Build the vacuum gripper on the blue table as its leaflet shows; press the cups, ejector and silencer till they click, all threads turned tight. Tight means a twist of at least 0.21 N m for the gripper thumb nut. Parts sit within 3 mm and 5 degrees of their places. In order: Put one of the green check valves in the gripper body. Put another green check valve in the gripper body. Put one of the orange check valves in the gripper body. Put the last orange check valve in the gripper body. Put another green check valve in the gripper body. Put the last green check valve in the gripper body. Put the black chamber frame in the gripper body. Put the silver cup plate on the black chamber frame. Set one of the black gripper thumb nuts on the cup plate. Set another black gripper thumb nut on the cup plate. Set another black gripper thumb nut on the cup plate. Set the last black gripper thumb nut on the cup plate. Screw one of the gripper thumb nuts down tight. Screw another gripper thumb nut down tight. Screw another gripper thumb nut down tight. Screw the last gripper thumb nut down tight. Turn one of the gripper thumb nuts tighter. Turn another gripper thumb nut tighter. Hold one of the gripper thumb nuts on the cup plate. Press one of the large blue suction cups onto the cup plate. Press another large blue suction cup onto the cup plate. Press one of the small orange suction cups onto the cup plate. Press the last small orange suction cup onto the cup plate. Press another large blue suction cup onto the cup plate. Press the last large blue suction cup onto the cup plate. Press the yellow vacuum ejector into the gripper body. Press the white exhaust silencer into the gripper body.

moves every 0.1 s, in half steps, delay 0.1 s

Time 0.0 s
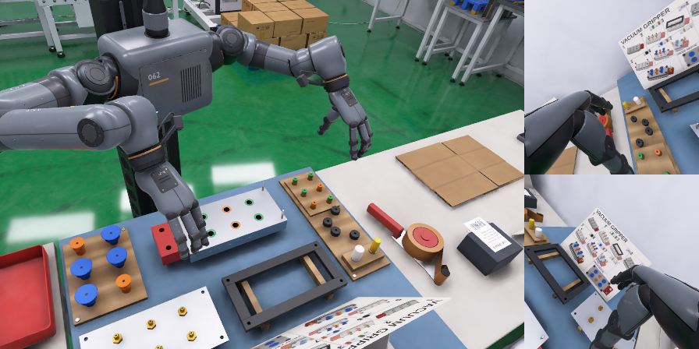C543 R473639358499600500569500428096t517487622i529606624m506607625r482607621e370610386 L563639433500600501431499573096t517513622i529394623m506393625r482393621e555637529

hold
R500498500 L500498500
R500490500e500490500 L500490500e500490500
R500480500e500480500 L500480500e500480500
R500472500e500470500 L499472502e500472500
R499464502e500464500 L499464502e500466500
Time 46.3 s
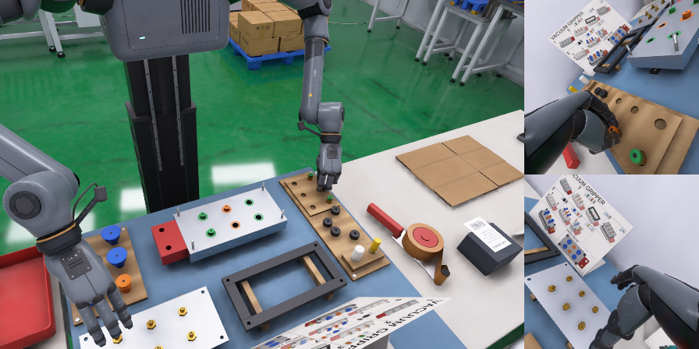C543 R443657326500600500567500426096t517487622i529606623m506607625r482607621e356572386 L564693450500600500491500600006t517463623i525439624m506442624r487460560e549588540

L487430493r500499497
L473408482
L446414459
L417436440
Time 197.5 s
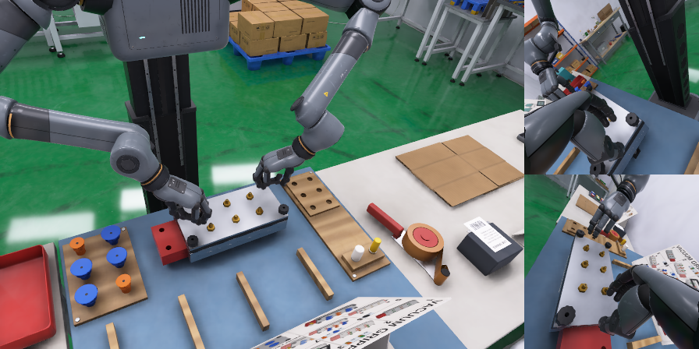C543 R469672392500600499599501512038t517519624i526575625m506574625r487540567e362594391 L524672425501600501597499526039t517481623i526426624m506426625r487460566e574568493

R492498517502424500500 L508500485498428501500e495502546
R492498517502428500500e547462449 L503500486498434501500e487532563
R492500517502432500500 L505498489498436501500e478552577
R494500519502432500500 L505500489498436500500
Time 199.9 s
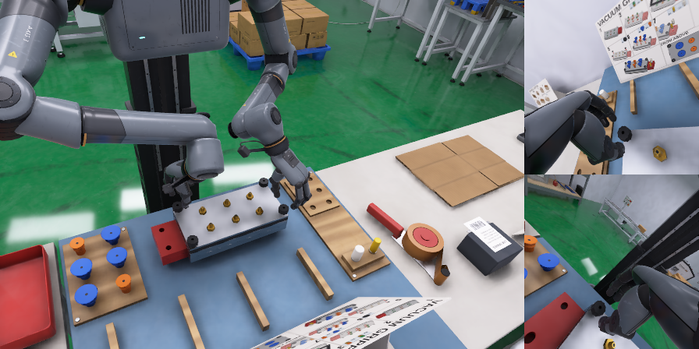C543 R463672406500600500439500579038t517519624i526575625m506574625r487540567e404586371 L532672411499600500416500554039t517481623i526426624m506426625r487460566e526624514

R486526489 L491526484
R488534491 L491532486
R495534495 L495532495
R498522500 L498520500
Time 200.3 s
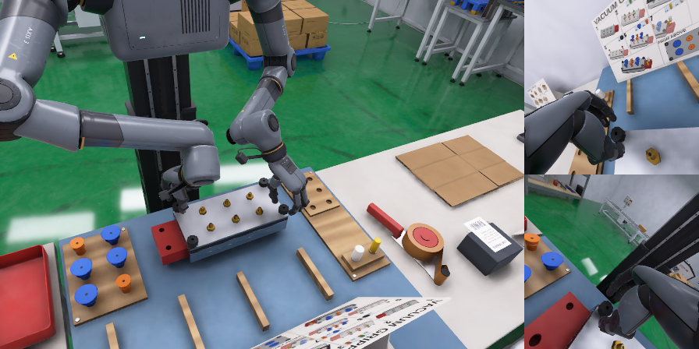C543 R461678405500600500439500580038t517519624i526575625m506574625r487540567e403589373 L530677409499600500416499554039t517481623i526426624m506426625r487460566e525625512

L501508502
hold
Rt500503500i500497500m500497500 Lt500497500i500502500m500503500
Rt500505500i499495500m500495500 Lt500495500i500504500m500505500
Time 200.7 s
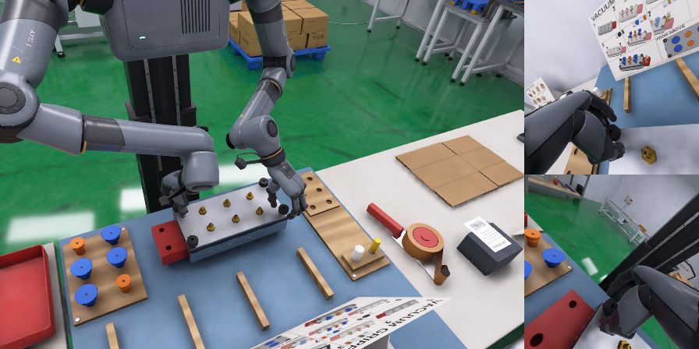C543 R460679405500600500439500579038t517519624i526575625m506574625r487540567e403589373 L531679409499600500416499554039t517481623i526426624m506426625r487460566e525625512

Ri499495500m500495500 Lm500505500
Rt500504500i499494500m500495500 Lt500496500i500504500m500505500
Rt500504500i499494500m500495500 Lt500496500i500503500m500505500
Ri499494500m500495500 Li500504500m500505500
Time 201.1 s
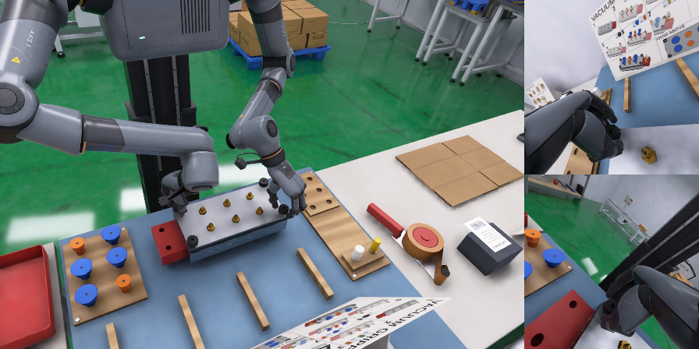C543 R460679405500600500439500579027t517525624i525568625m506568625r487540567e403589373 L531679409499600500416499554028t517476623i526430624m506432625r487460566e525625512

Rt500504500i499494500m500495500 Lt500496500m500505500
Rt500499500i500499500m500497500 Lt500496500i500504500m500501500
Rt500506498i500496498m500497498r500500499 Lt500501500i500503500
Rt501514496i499493497m500494497r500500497 Li500504500
Rt502520494i499490497m500492496 Lt500493498i500502499m500505498
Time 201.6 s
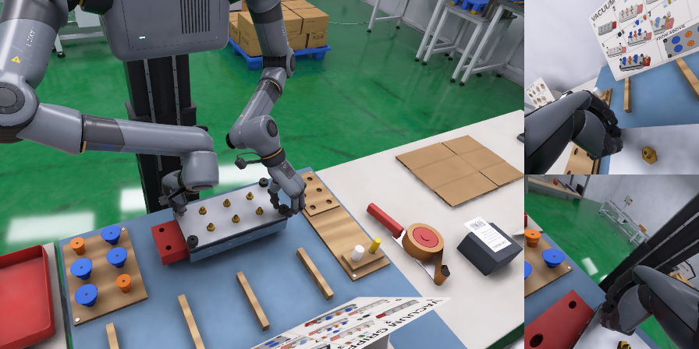C543 R460679405500600500439500579021t517526623i525564625m506565625r487540566e403589373 L531679409499600500416500554023t517474624i525434625m506434625r487460566e525625512

Rr500500497 Lt501485496i500505498m500508497r500500497
Rt501518495i499490497m500491497r500500497 Lt501488498i500503499m500507498
Rr500500497 Lt501487497i500505499m500507498r500500497
Rr500500497 Lm500508497r500500497
